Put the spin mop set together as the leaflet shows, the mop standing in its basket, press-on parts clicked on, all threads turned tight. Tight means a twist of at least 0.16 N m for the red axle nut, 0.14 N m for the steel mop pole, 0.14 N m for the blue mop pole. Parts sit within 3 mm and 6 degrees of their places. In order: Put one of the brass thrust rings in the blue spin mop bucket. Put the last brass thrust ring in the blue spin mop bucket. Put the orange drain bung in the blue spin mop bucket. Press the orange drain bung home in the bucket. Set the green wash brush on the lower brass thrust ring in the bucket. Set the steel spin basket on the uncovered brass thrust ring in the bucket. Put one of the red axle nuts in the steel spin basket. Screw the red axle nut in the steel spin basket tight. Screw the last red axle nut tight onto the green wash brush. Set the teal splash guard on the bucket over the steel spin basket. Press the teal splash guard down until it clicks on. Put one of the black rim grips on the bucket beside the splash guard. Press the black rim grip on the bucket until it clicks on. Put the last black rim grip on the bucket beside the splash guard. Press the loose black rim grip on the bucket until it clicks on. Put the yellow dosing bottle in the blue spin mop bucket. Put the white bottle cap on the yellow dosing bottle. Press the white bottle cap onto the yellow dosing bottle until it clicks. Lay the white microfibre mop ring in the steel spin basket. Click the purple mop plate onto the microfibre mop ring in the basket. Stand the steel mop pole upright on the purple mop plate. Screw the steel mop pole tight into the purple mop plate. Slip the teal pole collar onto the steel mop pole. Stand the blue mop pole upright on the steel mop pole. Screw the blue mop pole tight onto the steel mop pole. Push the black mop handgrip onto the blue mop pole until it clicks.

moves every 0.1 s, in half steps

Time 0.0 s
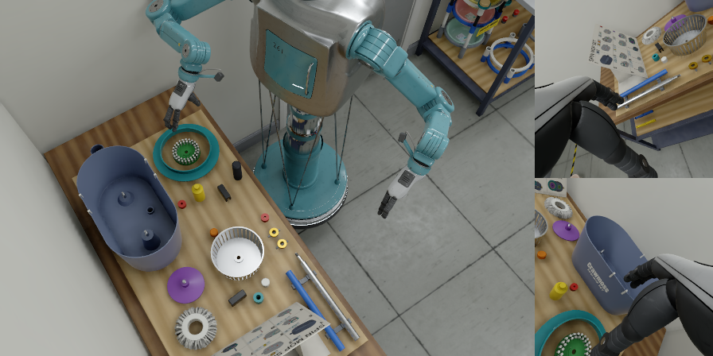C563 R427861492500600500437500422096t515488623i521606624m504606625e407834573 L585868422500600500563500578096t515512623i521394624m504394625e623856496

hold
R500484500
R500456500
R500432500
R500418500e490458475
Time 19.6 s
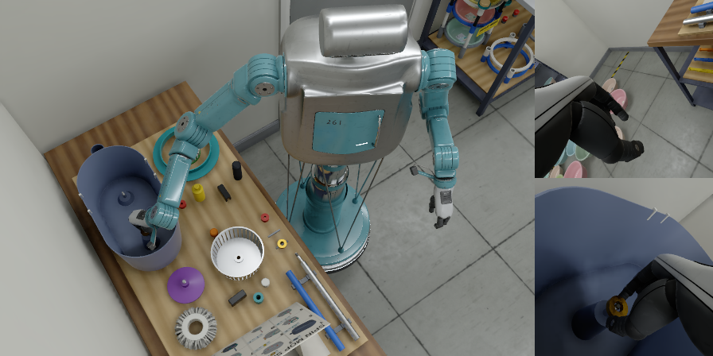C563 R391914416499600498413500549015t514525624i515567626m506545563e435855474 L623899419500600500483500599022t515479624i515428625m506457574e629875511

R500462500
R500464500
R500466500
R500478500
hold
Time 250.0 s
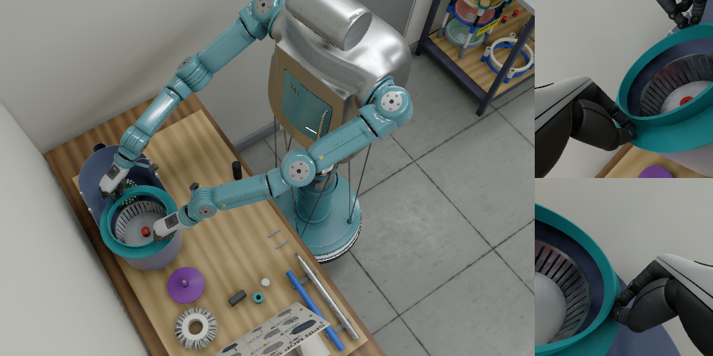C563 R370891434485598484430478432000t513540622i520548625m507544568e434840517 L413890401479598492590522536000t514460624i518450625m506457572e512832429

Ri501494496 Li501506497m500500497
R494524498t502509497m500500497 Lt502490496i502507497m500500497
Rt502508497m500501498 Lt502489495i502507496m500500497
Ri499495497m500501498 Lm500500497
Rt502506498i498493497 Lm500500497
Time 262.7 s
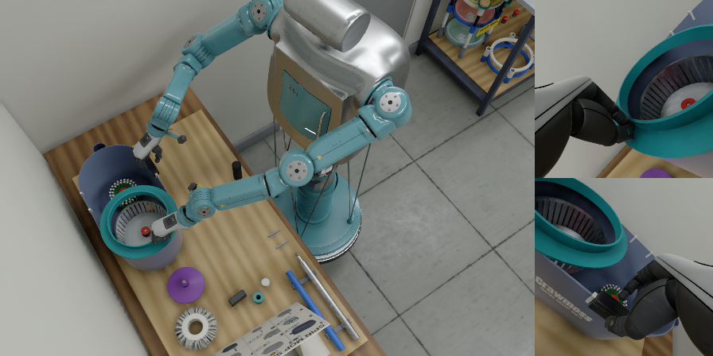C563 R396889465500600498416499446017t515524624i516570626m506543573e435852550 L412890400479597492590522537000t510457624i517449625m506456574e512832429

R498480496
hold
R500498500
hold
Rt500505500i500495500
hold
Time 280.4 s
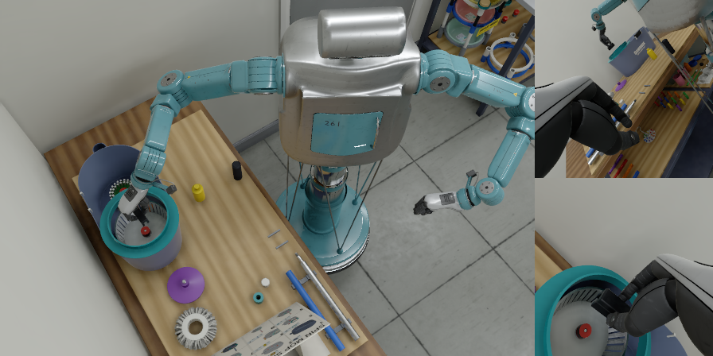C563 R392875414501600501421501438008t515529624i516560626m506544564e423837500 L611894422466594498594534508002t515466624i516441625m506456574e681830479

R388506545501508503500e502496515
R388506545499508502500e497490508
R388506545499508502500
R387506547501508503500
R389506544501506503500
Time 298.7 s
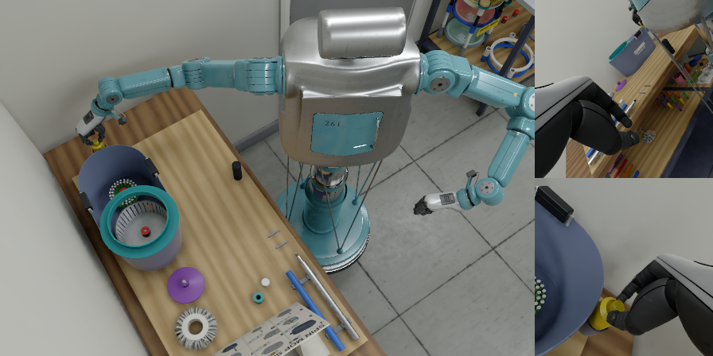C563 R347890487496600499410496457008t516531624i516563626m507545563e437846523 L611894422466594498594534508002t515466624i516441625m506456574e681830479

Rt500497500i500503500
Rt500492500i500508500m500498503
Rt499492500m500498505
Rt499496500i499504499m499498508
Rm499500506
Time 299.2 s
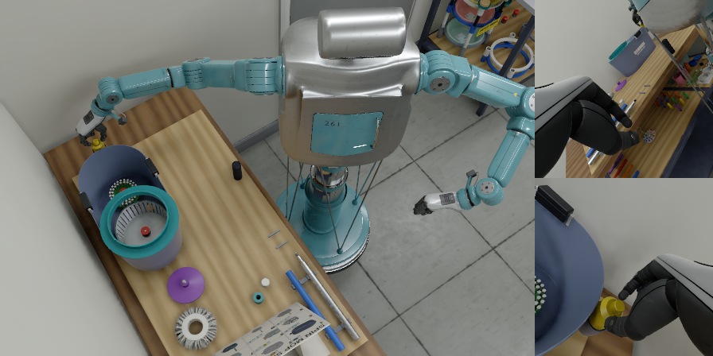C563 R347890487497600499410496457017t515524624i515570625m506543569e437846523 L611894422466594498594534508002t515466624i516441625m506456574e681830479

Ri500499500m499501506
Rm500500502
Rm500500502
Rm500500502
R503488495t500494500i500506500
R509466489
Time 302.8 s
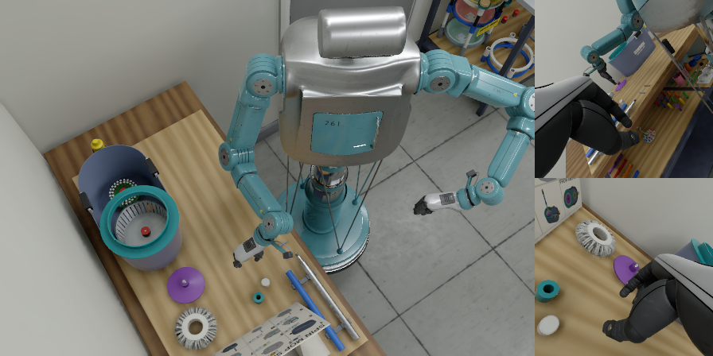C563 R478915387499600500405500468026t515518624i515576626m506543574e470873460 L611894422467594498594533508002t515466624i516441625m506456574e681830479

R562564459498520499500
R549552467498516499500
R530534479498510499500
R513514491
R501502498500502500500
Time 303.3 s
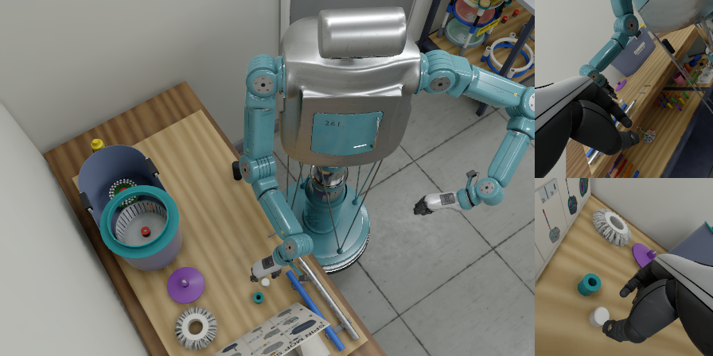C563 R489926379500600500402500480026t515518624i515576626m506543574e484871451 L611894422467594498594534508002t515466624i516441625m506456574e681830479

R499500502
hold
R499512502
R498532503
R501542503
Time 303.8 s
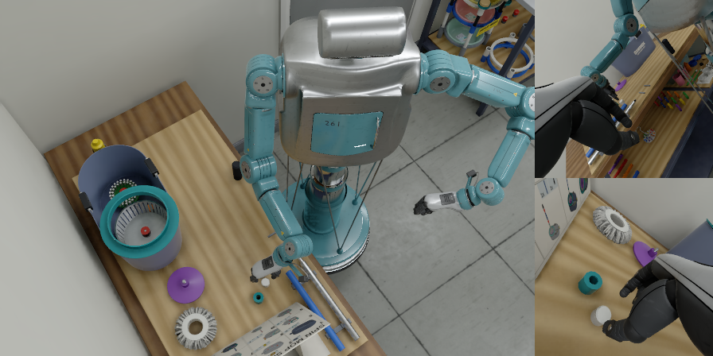C563 R489929380500600500402500481026t515518624i515576626m506543574e485871451 L611894422466594498594534508002t515466624i516441625m506456574e681830479

R501540503
R500534500t500503500i500497500
R500532500t500507499i500493499m500500498
R500524500t500503500i500497500m500501500
Rt500499500i499500500
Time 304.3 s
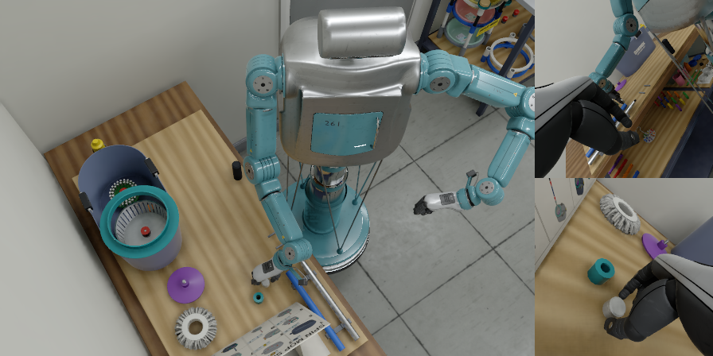C563 R489938380500600500402500481019t515523624i516571625m506543573e487871451 L611894422466594498594534508002t515466624i516441625m506456574e681830479

Rm500500501
Rt500498500i500501500m500500501
hold
Rt500504500i500495500
hold
Rt500504500i500495500
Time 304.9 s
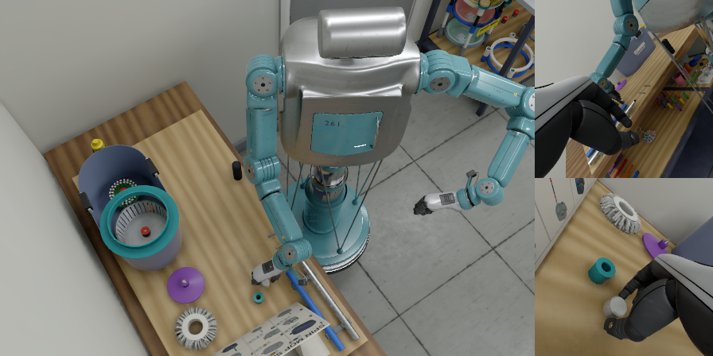C563 R489938380500600500402500481019t515523624i515570626m506544574e487871451 L611894422466594498594534508002t515466624i516441625m506456574e681830479

Rt500504501i500494500
Rt500503500i500494500
Rt500504500i500494500
Rt500503499i500497499
Rt500508498i501492497m500500498
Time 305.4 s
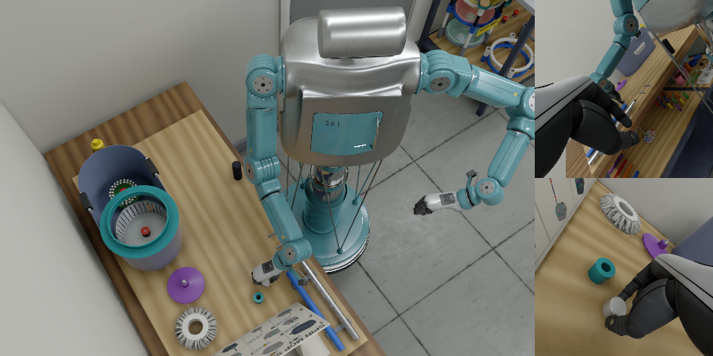C563 R489938380500600500402500481014t515525625i515565626m506544574e487871451 L611894422466594498594534508002t515466624i516441625m506456574e681830479

Rt501513497i502487496m500500497
Rt501515496i502486495
Ri502486496m500500497
Rm500500497
Rm500500497
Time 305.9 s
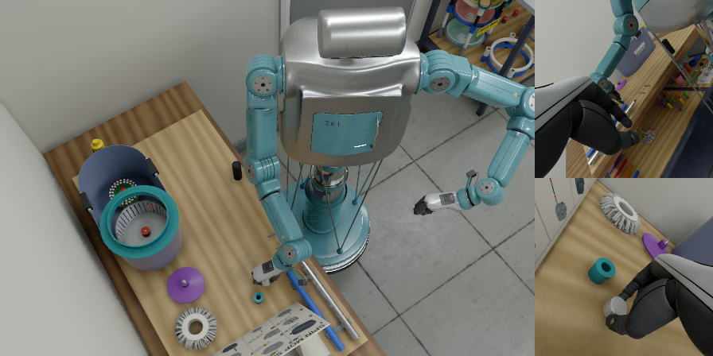C563 R489938380500600500402500481012t515527624i515564625m506544570e487871451 L611894422466594498594534508002t515466624i516441625m506456574e681830479

Rm500500497
hold
R500486500m500500497
R496464502501498498500
R484446511501496498500m500500497
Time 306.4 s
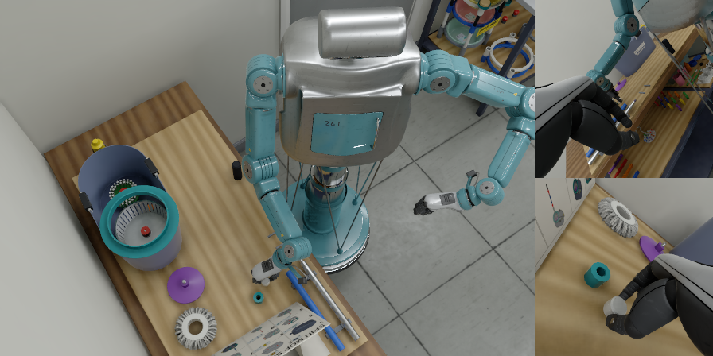C563 R488933380500600500402501480012t515527624i515564625m506544566e486871452 L611894422466594498594534508002t515466624i516441625m506456574e681830479

R465440525500492500500
R447436540500488500500m500501497e426510546
R431432549500486500500e411504555
R422430555500484500500e408496560
R421430557502484501500e409486561
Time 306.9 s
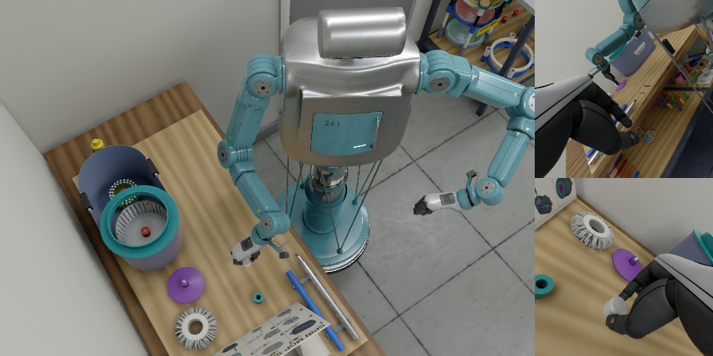C563 R472915392501600500405500468012t515527624i515564625m506545563e466873465 L611894422466594498594534508002t515466624i516441625m506456574e681830479

R423430558502484501500e412478560
R420432558500486500500e415470562
R419436560500490500500e419464565
R418440562e426458564
R419444565502498501500
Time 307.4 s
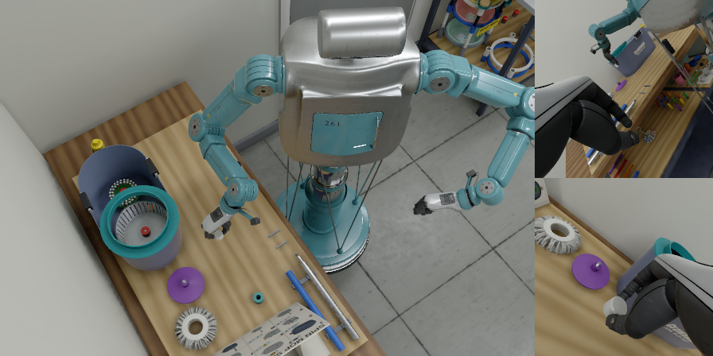C563 R450898408500600499409500459012t515527624i515564625m506545563e444865482 L611894422466594498594534508002t515466624i516441625m506456574e681830479

R416446565502502501500
R414452569502506501500
R415456571502510501500
R415460571500512500500
R412462572500514500500
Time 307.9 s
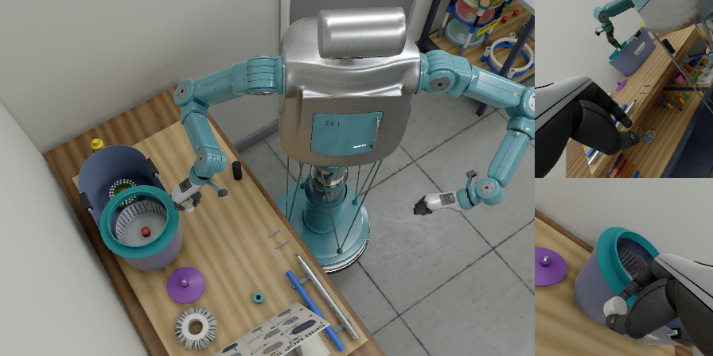C563 R427886427501600500406501466012t515527624i515564625m506545563e433852504 L611894422466594498594534508002t515466624i516441625m506456574e681830479

R409466573502514501500
R408468574501514503500
R408472574501512503500
R408476574502508501500e521478561
R406478573e517476551
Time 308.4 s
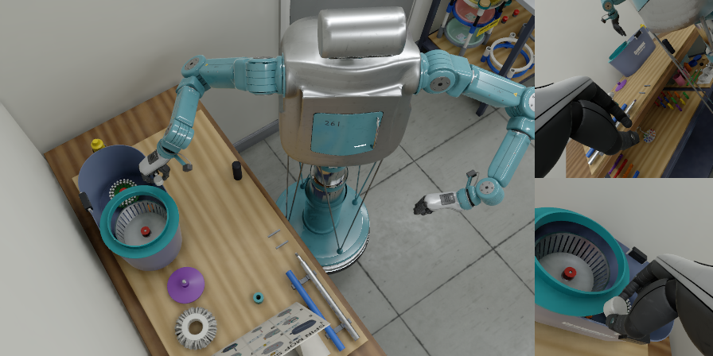C563 R403878447501600500403501475012t515527624i515564625m506545563e438847522 L611894422466594498594534508002t515466624i516441625m506456574e681830479

R405482572e517480544
R403486571499498502500e519490533
R403488571499494502500e520504520
R403490571501492503500e511500512
R404494569501490503500e499490509
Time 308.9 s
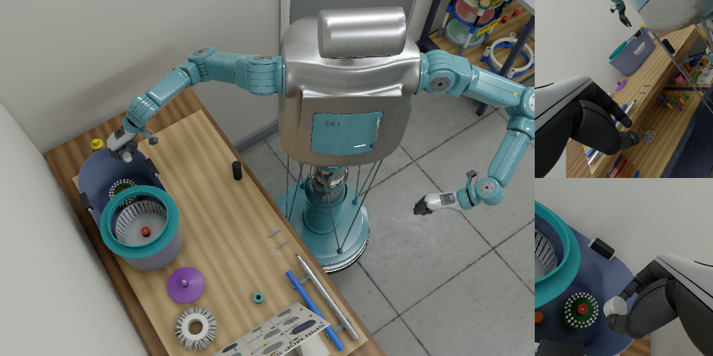C563 R377875466500600500405500470012t515527624i515564625m506545563e442845530 L611894422466594498594534508002t515466624i516441625m506456574e681830479

R402496568501488503500e493498493
R402496568500486500500e484496485
R405496568500486500500
R408498567501486503500
R422510555501490503500
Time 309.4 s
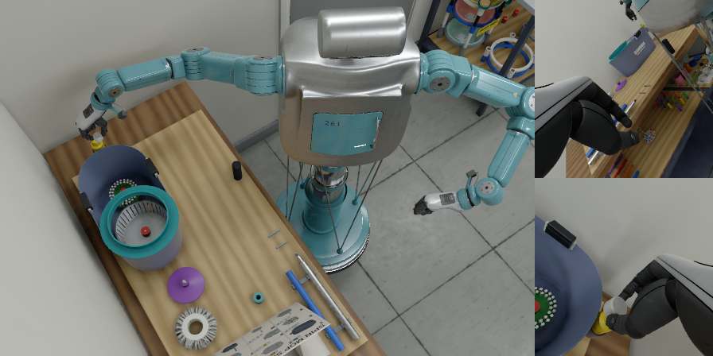C563 R351874484500600499409500459012t515527624i515564625m506545563e437840527 L611894422466594498594534508002t515466624i516441625m506456574e681830479

R449532536502494501500
R475536517502496501500
R491520506
R499506502
hold
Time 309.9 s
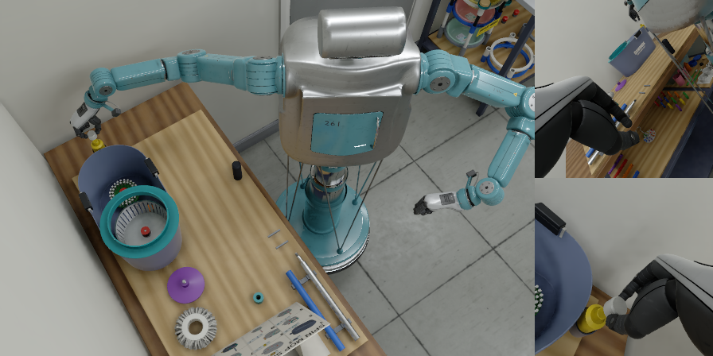C563 R346880488500600500410500457012t515527624i515564625m506545563e434839524 L611894422466594498594534508002t515466624i516441625m506456574e681830479

Rt499513497
R501508498499500502500
R501522498497500505500
R501530498496500507500
R501530498
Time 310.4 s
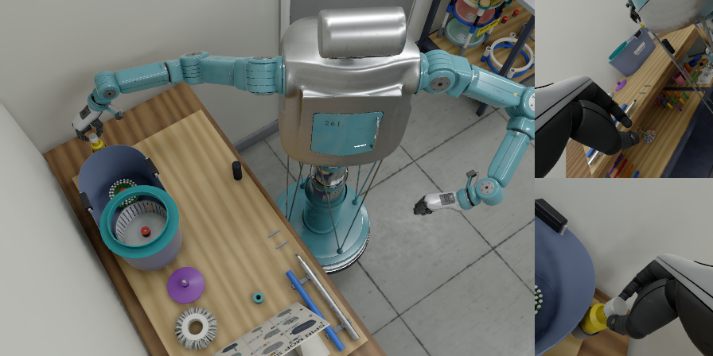C563 R346884487497600498410496457012t514527624i515564625m506545563e436842525 L611894422466594498594534508002t515466624i516441625m506456574e681830479

R500528500t502514497
R500526500
R500520500
hold
hold
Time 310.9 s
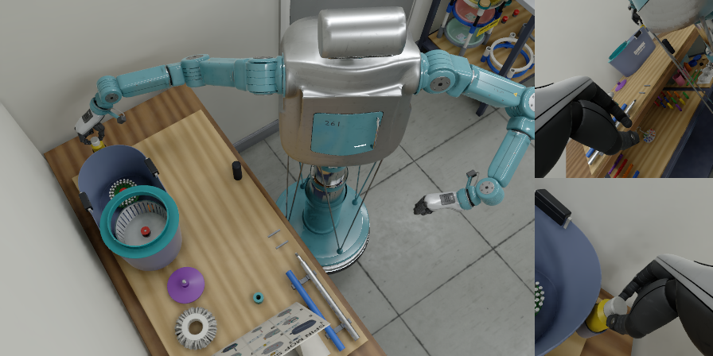C563 R346889487496600498410496457012t515527624i515564625m506545563e437844524 L611894422466594498594534508002t515466624i516441625m506456574e681830479

Rt501510497i502489497
Rt500503499i500496499
Rt500499500i500501500
Rt500499500
Rt500498500i500502500
Rt500498500i500502500
Rt500495500i500506500m500499502
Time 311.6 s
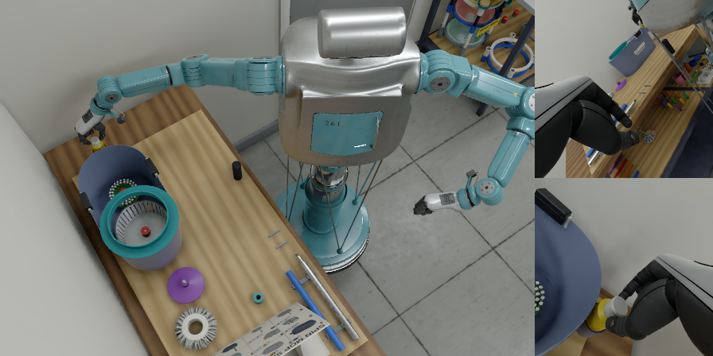C563 R346889487497600498410496457017t514524624i515567625m506545563e437844524 L611894422466594498594534508002t515466624i516441625m506456574e681830479

Rt500497500i500505500m500499506
R500500500t501498500m500498507
Rm500499507
Rm500500506
Rm500500502
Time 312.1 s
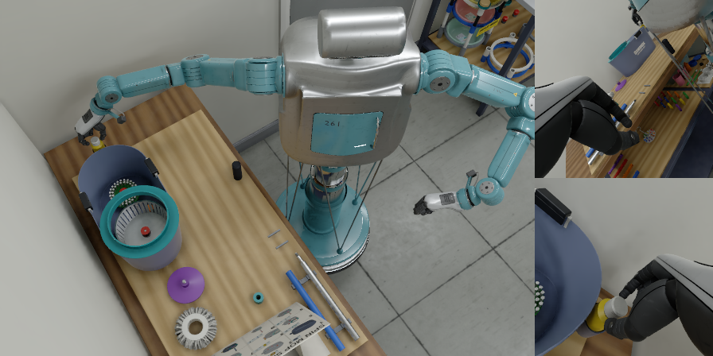C563 R346889487497600498410496457021t515522624i515572625m506543572e437844524 L611894422466594498594534508002t515466624i516441625m506456574e681830479

R500498500m500500502
R500488500m500501502
R500476500
R503472499
R503474499
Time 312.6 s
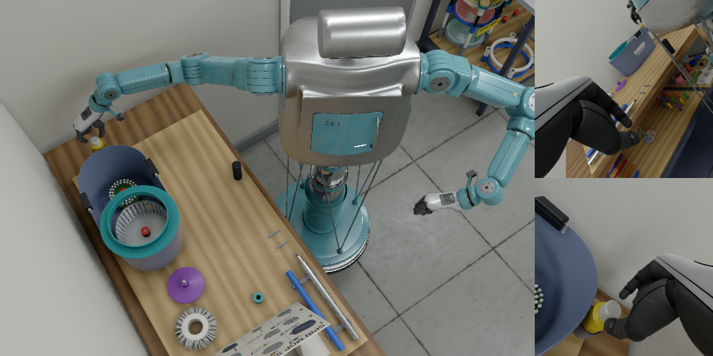C563 R347884487496600498410496457021t515521624i515572625m506544574e437843525 L611894422466594498594534508002t515466624i516441625m506456574e681830479

R502486501
R500494500
hold
Rt500505500i500495500
hold
Ri500495500
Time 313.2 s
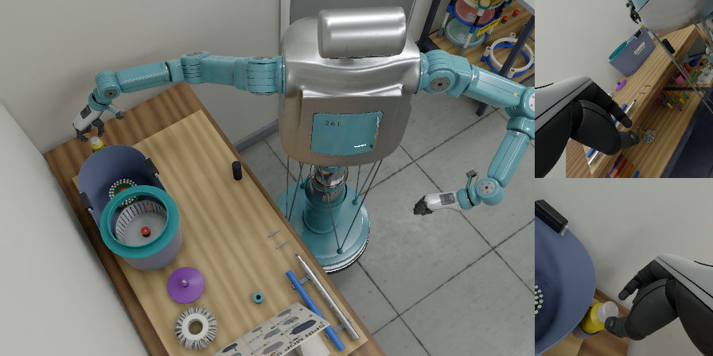C563 R347883488497600498410496457017t515525624i515569626m506544574e436842525 L611894422466594498594534508002t515466624i516441625m506456574e681830479

Rt500504500i500495500
Rt500503500i500495500
Rt500503500i500494500
Rt500504500i501494500
Rt500504500i501494500
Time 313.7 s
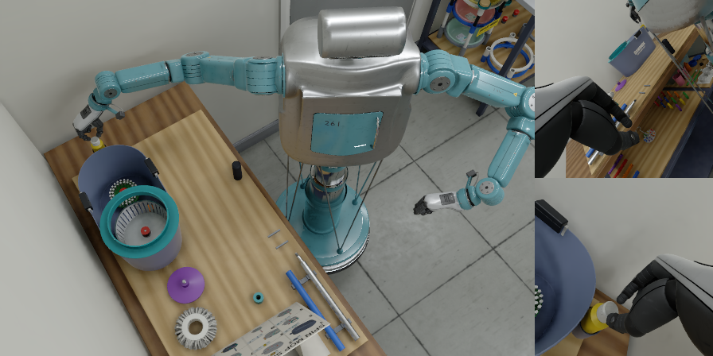C563 R347883488497600498410496457008t515529624i515561626m506544574e436842525 L611894422466594498594534508002t515466624i516441625m506456574e681830479

Rt500504500i501494500
Rt500504500i501494500
Rt500504500i501494500
Rt500504500i501494499
Rt500504500i500496499
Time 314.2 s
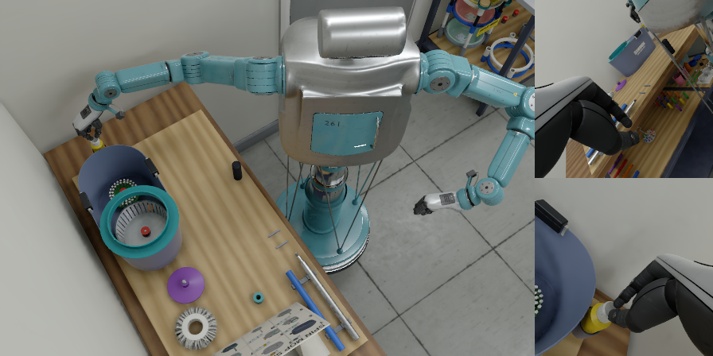C563 R347883488497600498410496457000t516535624i517553626m506544574e436842525 L611894422466594498594534508002t515466624i516441625m506456574e681830479

Rt500504500
R500504500t500504500
R500514500t500505500
R500520500t499505500
R500520500t500503499i500498499
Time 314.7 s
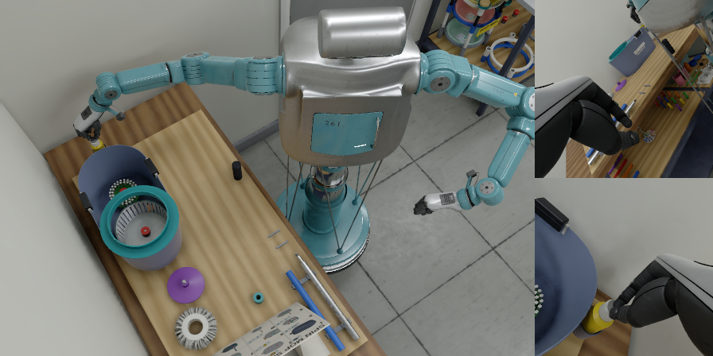C563 R347884487496600498410495457000t515539625i517552625m506544574e437843525 L611894422466594498594534508002t515466624i516441625m506456574e681830479

R501528503t500507497i501494498m500500498
R499536502m500500497
R501538503
Rm500500497
hold
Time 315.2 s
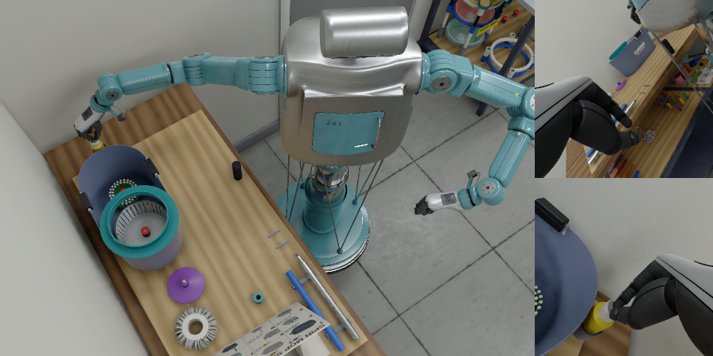C563 R347885487495600497410494456000t515538624i517551625m506544571e437844524 L612894422466594498594534508002t515466624i516441625m506456574e681830479

hold
R500520504
R500506504m500500499
R501500503t501504498i500499499m500499500
R502494501t500499499i499505500m500499503
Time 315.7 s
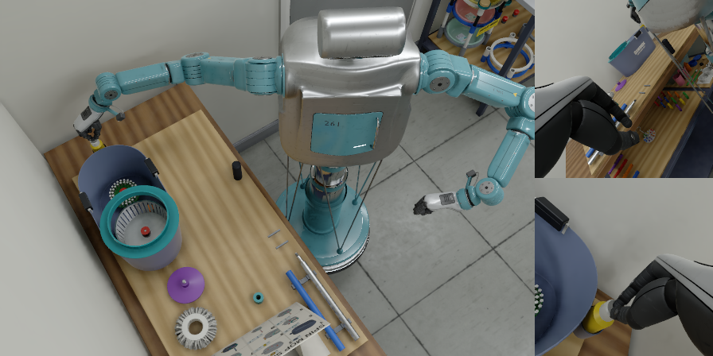C563 R347885487497600498410496457000t515539624i517551625m507544570e437843525 L611894422466594498594534508002t515466624i516441625m506456574e681830479

R502488501t501494500i499510500m500500505
R500482500t500494501i499509501
hold
hold
R500500500
hold
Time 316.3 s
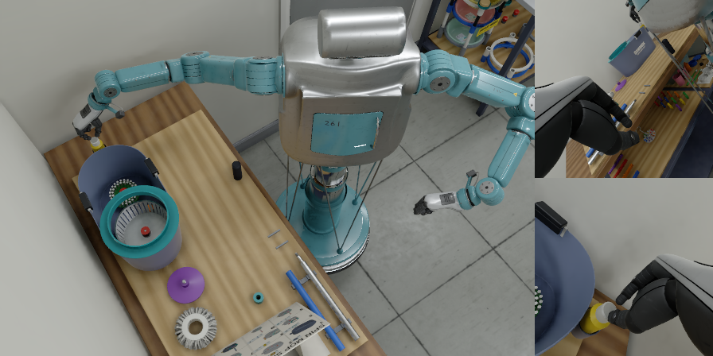C563 R347882488496600498410496457004t515533625i516560626m507544574e436842525 L611894422466594498594534508002t515466624i516441625m506456574e681830479

R501496498t500499500i499502500
R503480492t500493500i499507500
R507464481t500487500i499513500
R520462453501500498500t500483500i500517500
R532470430502498497500t500485500i500515500
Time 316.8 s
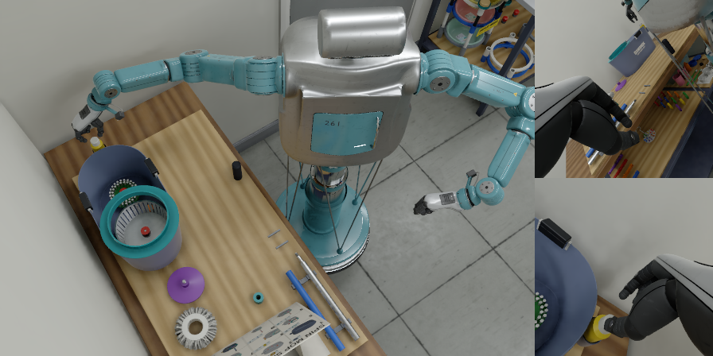C563 R350875481497600499410497456025t515519625i515575626m507544574e436841525 L611894422466594498594534508002t515466624i516441625m506456574e681830479

R536474416502496497500
R535474415500496496500
R529476428e482488484
R522480447
R514490471501500498500
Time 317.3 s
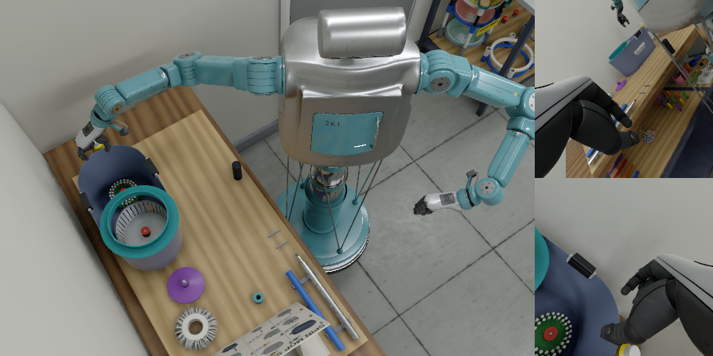C563 R358869463499600499411499455035t515513625i515581626m507544574e432839521 L611894422467594498594534508002t515466624i516441625m506456574e681830479

hold
hold
hold
B503502500
B510507500
